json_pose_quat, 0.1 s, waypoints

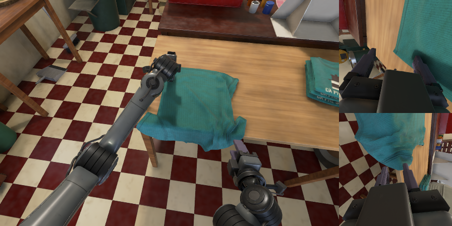R 450 -192 812, 85 1 -53, 53 0 85, 35. L 798 79 832, 76 0 -64, -64 0 -76, 89. Base. Head 8 58. Camera 229 9 1346, 53 7 -85, 14 -99 0
{"right": {"position": [0.450, -0.192, 0.812], "rotation": [0.340, 0.619, 0.619, 0.344], "gripper": 0.035}, "left": {"position": [0.798, 0.079, 0.832], "rotation": [0.297, -0.641, 0.642, -0.299], "gripper": 0.089}, "base": [0.000, 0.000, 0.000], "head": [0.139, 1.011]}

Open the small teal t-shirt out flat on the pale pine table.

{"right": {"position": [0.448, -0.192, 0.813], "rotation": [0.341, 0.618, 0.618, 0.346], "gripper": 0.049}, "left": {"position": [0.797, 0.079, 0.829], "rotation": [0.297, -0.641, 0.642, -0.298]}, "base": [-0.001, 0.000, 0.000], "head": [0.137, 1.011]}
